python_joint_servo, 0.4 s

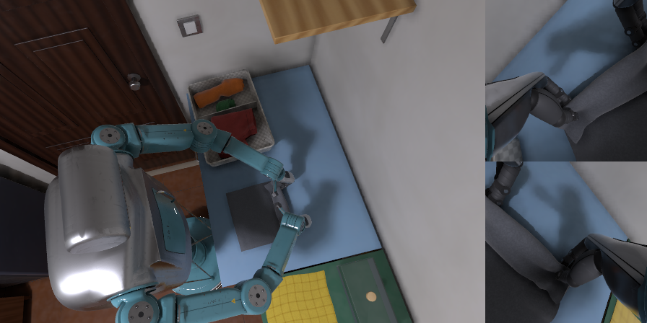R joints 65 15 -87 57 54 -59 51, 541 -108 817, -34 1 -94, 94 0 -34, 3, tips 16 31 125, 21 50 125, 2 49 125. L joints 64 8 -84 50 52 -61 51, 545 70 818, -34 0 -94, -94 0 34, 7, tips 16 -28 125, 22 -49 125, 6 -51 126. Torso joints 383. Base. Camera 363 -256 2044, 5 37 -93, 95 -32 -7
right.servo_j([1.126, 0.260, -1.512, 0.997, 0.939, -1.032, 0.893])
right.gripper.move(0.003)
right.move_thumb(0.016, 0.031, 0.125)
right.move_index(0.021, 0.050, 0.125)
right.move_middle(0.002, 0.049, 0.125)
left.servo_j([1.119, 0.134, -1.473, 0.880, 0.904, -1.060, 0.882])
left.gripper.move(0.007)
left.move_thumb(0.016, -0.028, 0.125)
left.move_index(0.022, -0.049, 0.125)
left.move_middle(0.006, -0.051, 0.126)
torso.move(0.383)
base.move(0.000, 0.000, 0.000)

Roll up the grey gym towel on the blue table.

right.servo_j([1.123, 0.295, -1.529, 1.084, 0.850, -1.019, 0.983])
right.gripper.move(0.000)
right.move_thumb(0.018, 0.060, 0.113)
right.move_index(0.018, 0.031, 0.116)
right.move_middle(0.005, 0.039, 0.121)
left.servo_j([1.110, 0.175, -1.493, 0.976, 0.821, -1.042, 0.975])
left.gripper.move(0.000)
left.move_thumb(0.018, -0.059, 0.114)
left.move_index(0.018, -0.031, 0.116)
left.move_middle(0.005, -0.040, 0.121)
